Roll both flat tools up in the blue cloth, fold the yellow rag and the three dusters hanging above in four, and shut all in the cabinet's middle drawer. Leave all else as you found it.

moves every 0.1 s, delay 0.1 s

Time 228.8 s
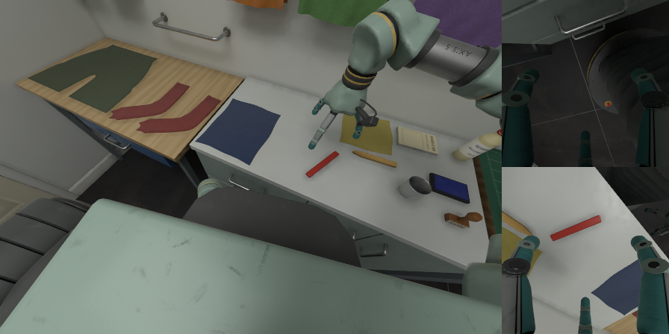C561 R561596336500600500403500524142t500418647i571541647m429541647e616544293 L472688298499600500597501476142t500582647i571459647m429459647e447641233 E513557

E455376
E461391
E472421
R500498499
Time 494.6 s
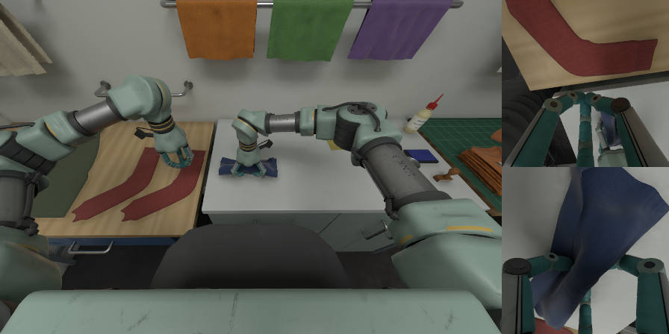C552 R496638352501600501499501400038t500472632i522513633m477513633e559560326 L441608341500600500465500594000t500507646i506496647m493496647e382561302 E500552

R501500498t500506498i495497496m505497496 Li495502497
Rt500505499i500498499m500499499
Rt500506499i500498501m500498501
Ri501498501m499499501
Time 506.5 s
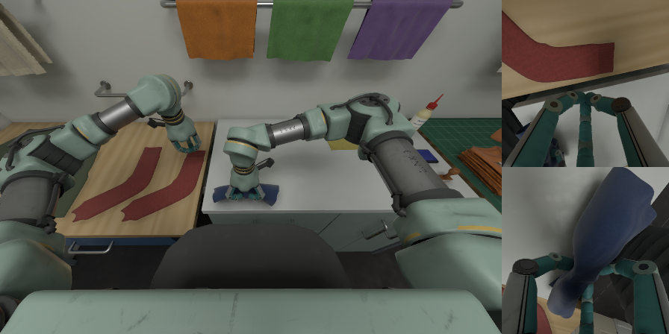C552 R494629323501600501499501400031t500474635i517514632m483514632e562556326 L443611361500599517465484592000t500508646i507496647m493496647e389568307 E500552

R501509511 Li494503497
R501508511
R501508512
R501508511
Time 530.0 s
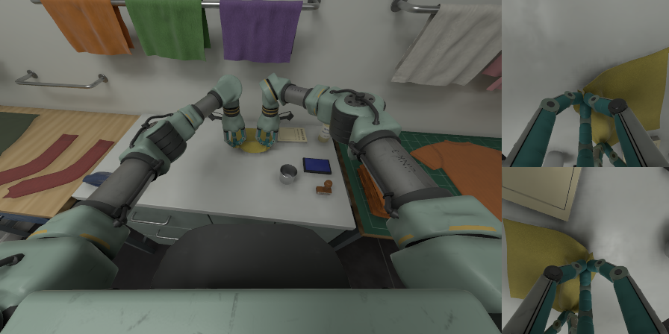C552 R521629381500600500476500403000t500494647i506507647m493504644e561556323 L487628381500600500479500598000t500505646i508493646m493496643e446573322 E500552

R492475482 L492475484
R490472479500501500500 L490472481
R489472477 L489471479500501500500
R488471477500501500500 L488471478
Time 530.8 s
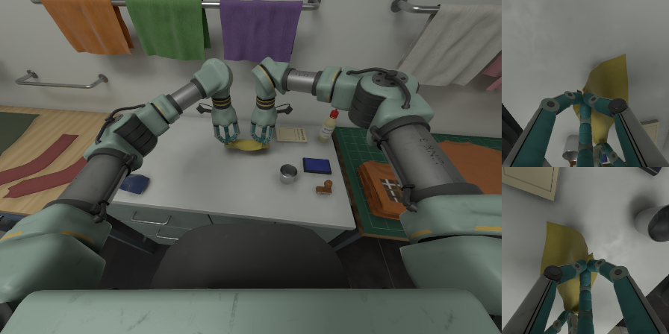C552 R514612369500600500474500404000t500494647i506507647m493504644e568544322 L480612370500600501482499598000t500505646i508493646m493496643e428566321 E500552

R486473473499502500500 L486473476499502500500
R486474473500502500500 L486474475499502500500
R486476472500502500500 L486476474499502500500
R486477472500502500500 L485477473499502500500
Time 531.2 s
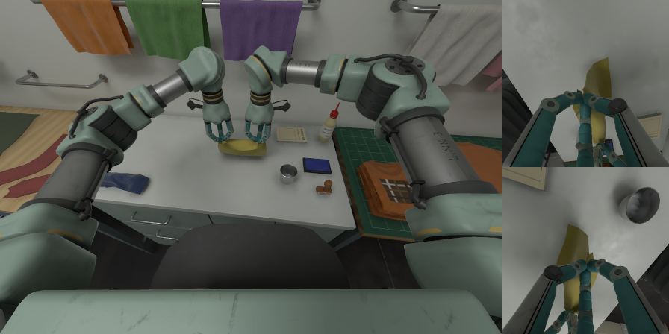C552 R510605362500600500472500404000t500494647i506507647m493504644e568540322 L476605364500600500483500599000t500505646i508493646m493496643e422561320 E500552

R486480471 L485480472500502500500
R486482470500502500500 L485481472500502500500
R486485469500502500500 L486484471500502501500
R486486469 L486485471499502501500
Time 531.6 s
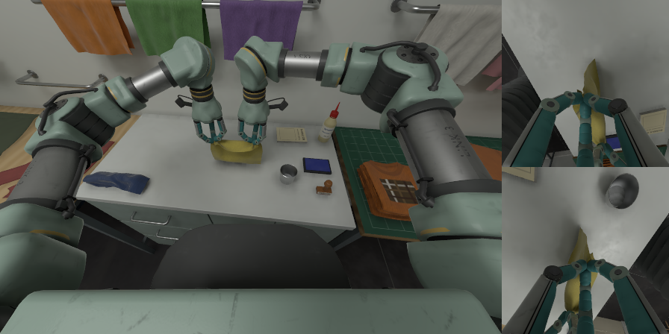C552 R505598352500600500469500405000t500494647i506507647m493504644e568534321 L470598355500600501486499599000t500505646i508493646m493496643e411555317 E500552

R486487468499502500500 L486487469
R486488467 L486487469499502500500
R486489466e493501501 L486489468
R487491467500501500500e493501501 L487490469
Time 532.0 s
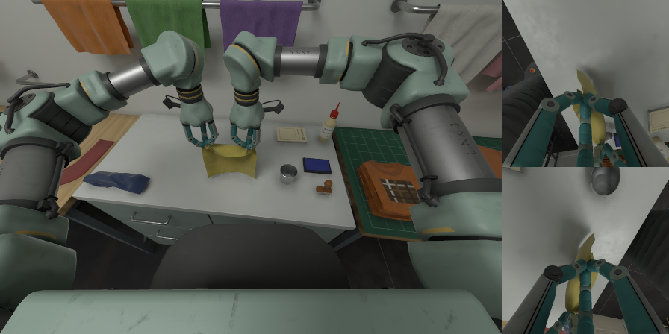C552 R500594342500600500467500405000t500494647i506507647m493504644e567532321 L466594345500600500488500599000t500505646i508493646m493496643e404550313 E500552

R488492470 L489492471500501500500
R490494474500501500500 L490494475
R493495479 L493495480500501500500
R495497485 L495496486
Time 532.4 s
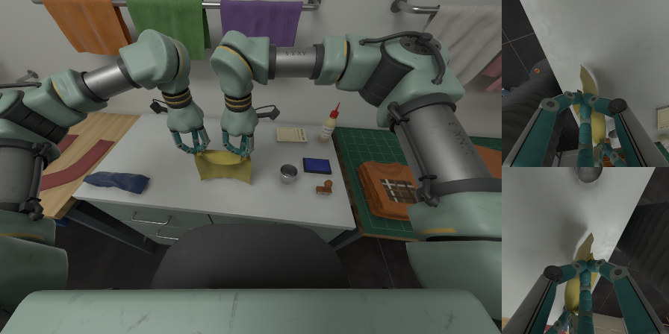C552 R496592333500600500467500406000t500494647i506507647m493504644e565532321 L462592337500600500489500599000t500505646i508493646m493496643e398548309 E500552

R498498491 L498498491
Le500504500
R501499497
R501499498
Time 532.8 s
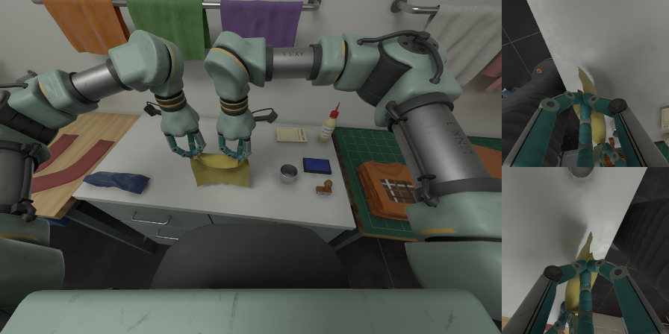C552 R492588330500600500468500405000t500494647i506507647m493504644e562528321 L458588333500600500488500599000t500505646i508493646m493496643e394545307 E500552

hold
hold
R501499499500501500500 L501498499
R501499499
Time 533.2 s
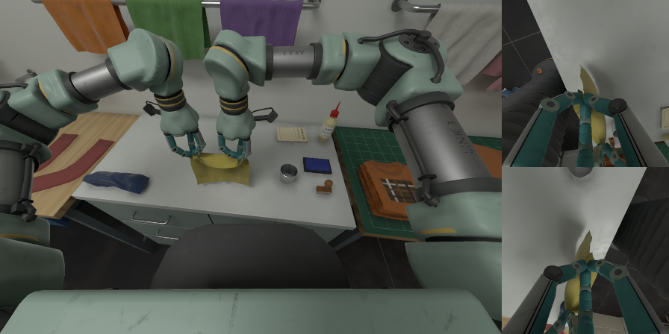C552 R495591330500600500466500406000t500494647i506507647m493504644e564532321 L460591334500600500489500599000t500505646i508493646m493496643e397548308 E500552

hold
hold
hold
hold
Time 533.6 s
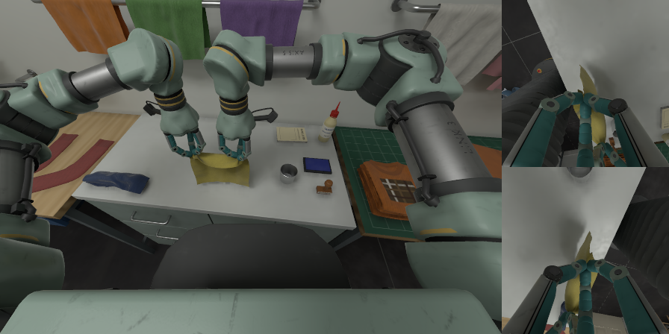C552 R495591330500600500466500406000t500494647i506507647m493504644e564532321 L460591334500600500489500599000t500505646i508493646m493496643e397548308 E500552

R501499499 L502499500
hold
hold
hold
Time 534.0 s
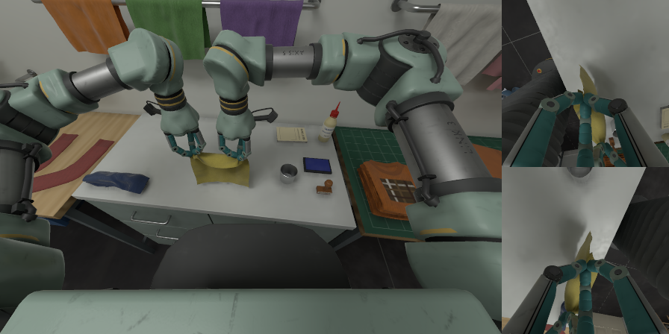C552 R495591330500600500466500406000t500494647i506507647m493504644e564532321 L461591334500600500489500599000t500505646i508493646m493496643e397548309 E500552

hold
hold
hold
hold
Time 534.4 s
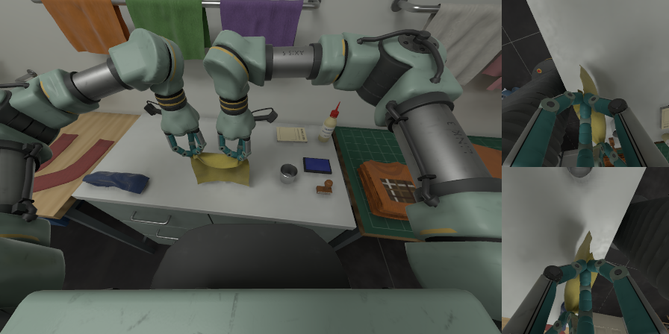C552 R495591330500600500466500406000t500494647i506507647m493504644e564532321 L461591334500600500489500599000t500505646i508493646m493496643e397548309 E500552

hold
hold
hold
hold
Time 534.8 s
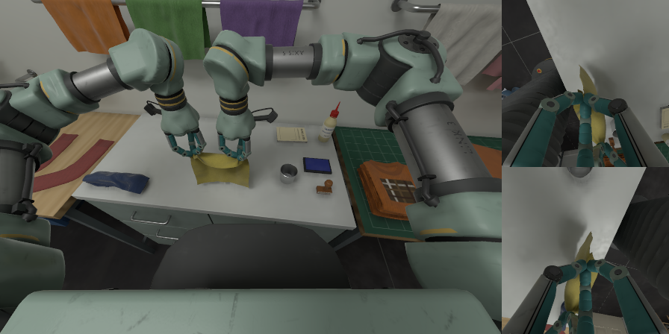C552 R495591330500600500466500406000t500494647i506507647m493504644e564532321 L461591334500600500489500599000t500505646i508493646m493496643e397548309 E500552

hold
hold
hold
hold
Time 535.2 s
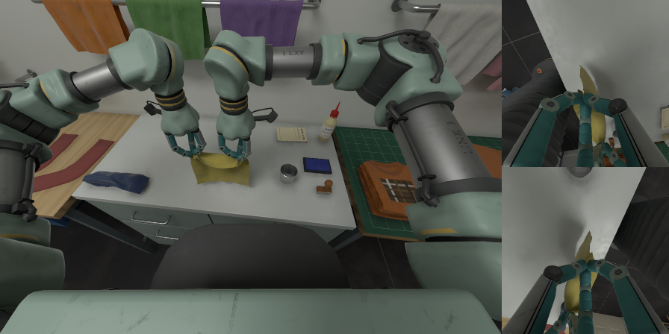C552 R495591330500600500466500406000t500494647i506507647m493504644e564532321 L461591334500600500489500599000t500505646i508493646m493496643e397548309 E500552

hold
hold
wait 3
R502500500 L502500500
R502501502 L502501501
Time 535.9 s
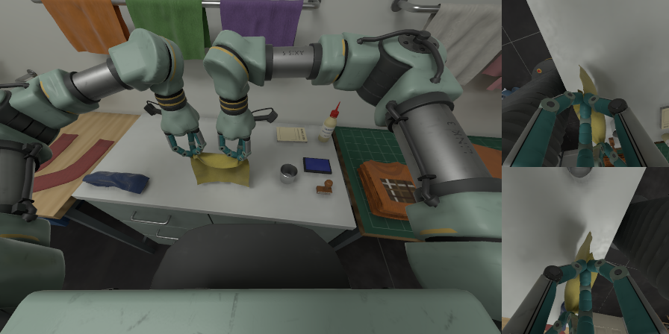C552 R495591330500600500466500406000t500494647i506507647m493504644e564532321 L461591334500600500489500599000t500505646i508493646m493496643e397548309 E500552

R502504504 L502504504
R502507506 L502506506
R502509509 L502508509
R502510511 L502510510
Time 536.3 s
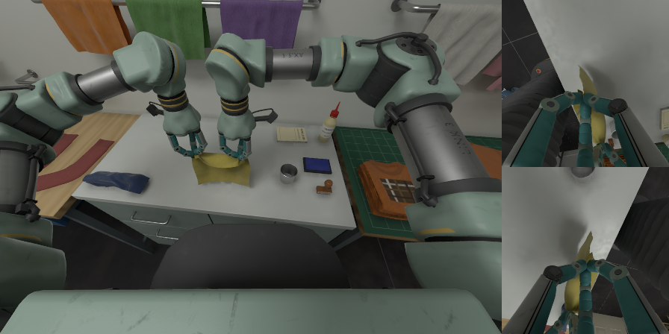C552 R495593332500600500466500406000t500494647i506507647m493504644e564533321 L461593336500600500489500599000t500505646i508493646m493496643e398549309 E500552

R503510512 L502510512
R503510513 L502510513
R503510514 L503509514
R503510514 L503510514
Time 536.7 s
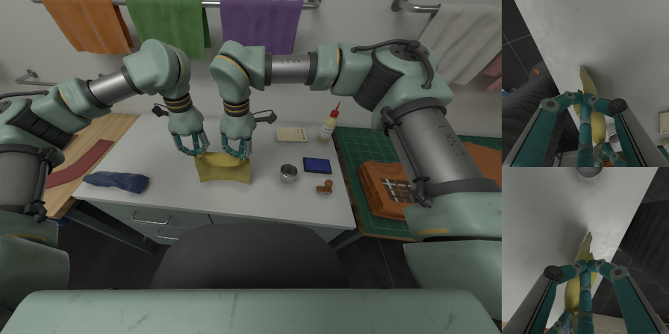C552 R496597337500600500466500406000t500494647i506507647m493504644e564535322 L461597341500600500489500599000t500505646i508493646m493496643e400553311 E500552

R503510514 L503510514
R503510513 L503510513
R502510513 L502510513
R502510512 L502510513
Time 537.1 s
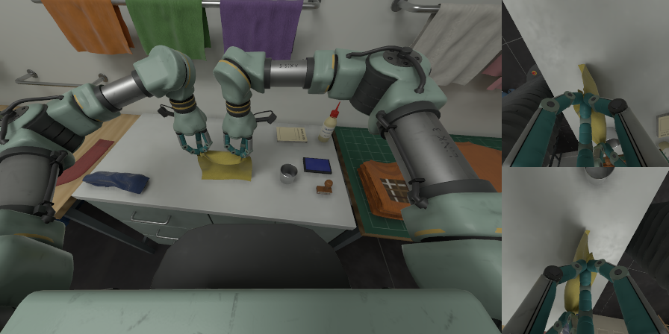C552 R496600341500600499466500406000t500494647i506507647m493504644e564537322 L462600345500600500489500599000t500505646i508493646m493496643e401556311 E500552

R502511512 L502511513
R503512512 L502512512
R503513512 L503512512e511517504
R503512512 L503512512
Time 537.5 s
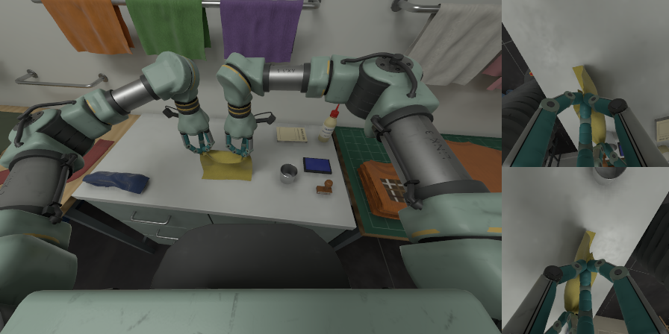C552 R497605346500600499466500406000t500494647i506507647m493504644e563540322 L462605350500600500489500599000t500505646i508493646m493496643e404561313 E500552

R502512512501500501500 L503512511
R502512512 L502513511
R502513511 L502512511
R502512511 L502512511
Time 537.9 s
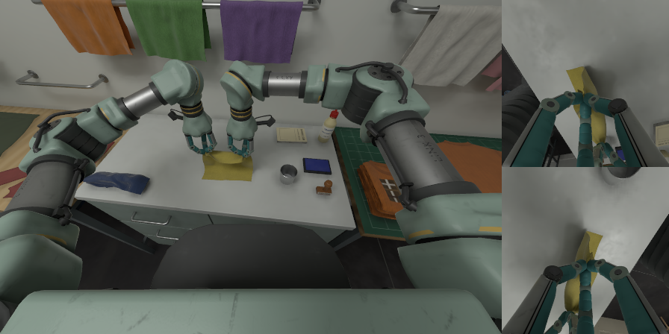C552 R493610352500600500467500406000t500494647i506507647m493504644e558543325 L459610355500600500488500599000t500505646i508493646m493496643e404566314 E500552

R503513511 L502512512
R503513511 L502512511
R502512510 L502512511
R502511510 L502511510
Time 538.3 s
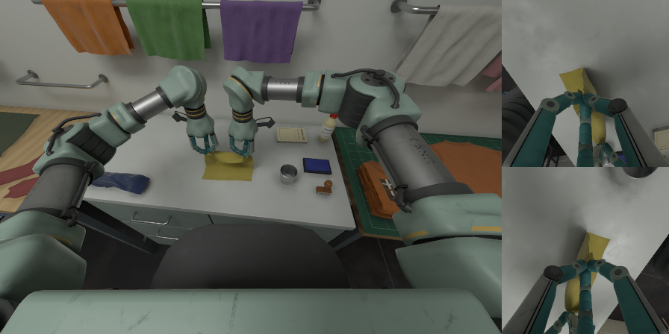C552 R494614356500600500467500406000t500494647i506507647m493504644e557547326 L460614359500600500488500599000t500505646i508493646m493496643e406569315 E500552

R502510508 L502510508501500500500
R502509507 L502509506
R502506504 L502506505
R501504503 L501503503
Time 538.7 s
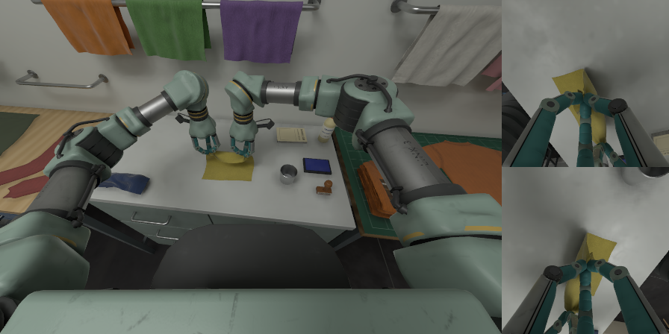C552 R494618358500600500467500406000t500494647i506507647m493504644e556549326 L460618362500600500488500599000t500505646i508493646m493496643e408572315 E500552

L501501501
hold
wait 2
R501500498 L500500498
R501502497500499500500 L500502497
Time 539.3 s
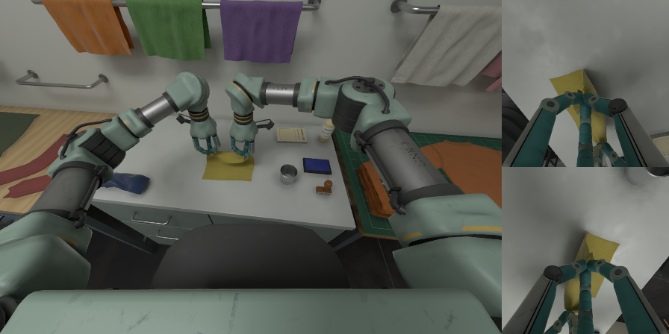C552 R494619359500600500467500406000t500494647i506507647m493504644e556549326 L460618363500600500488500599000t500505646i508493646m493496643e409573315 E500552

R500505495 L500505494500499500500
R500507493 L500506492
R499508491500499500500 L499507490
R500508490 L499508489500499500500
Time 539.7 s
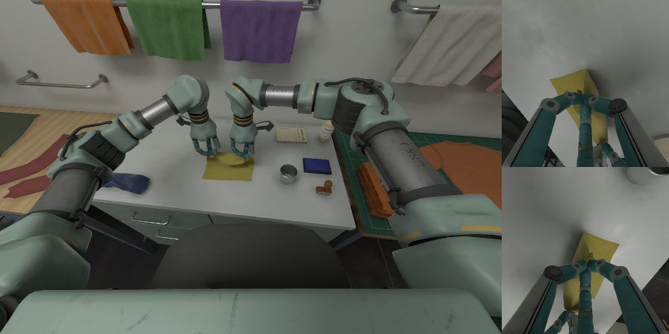C552 R494620358500600500468500405000t500494647i506507647m493504644e556550326 L460620362500600500488500599000t500505646i508493646m493496643e408574315 E500552

R500508489500498500500 L499508487500498500500
R500507488500498500500 L499507486
R499507487500498500500 L499506486500498500500
R499506487500498500500 L499506486
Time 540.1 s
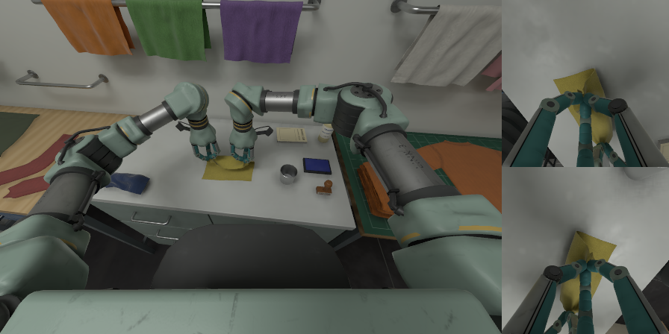C552 R493623355500600500469500405000t500494647i506507647m493504644e557552326 L459623358500600500486500599000t500505646i508493646m493496643e406576313 E500552

R499507486 L500506485500499500500
R500507487 L499507485499498500500
R500508487500499500500 L499507485e496510495
R500508488500499500500 L499508486
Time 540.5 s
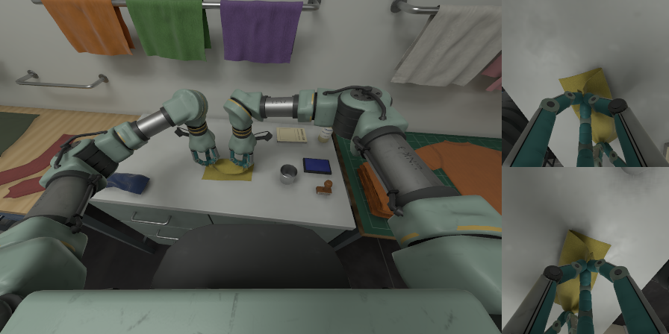C552 R493626351500600500471500404000t500494647i506507647m493504644e558554326 L459625354500600500485500599000t500505646i508493646m493496643e403577311 E500552

R499509489 L500508488500499501500
R500510492500499500500 L500510491
R500511495 L500511494
R501512498 L501513497
